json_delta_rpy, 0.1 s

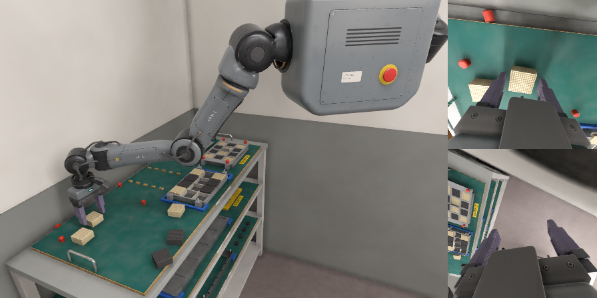R 560 -173 399, 0 0 -100, 0 -100 0, 94. L 174 769 41, 0 0 -100, 78 -63 -1, 63. Base. Camera -725 455 656, 90 -15 -41, -18 -98 -3

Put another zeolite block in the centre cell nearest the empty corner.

{"left": {"grip": 0.44}}
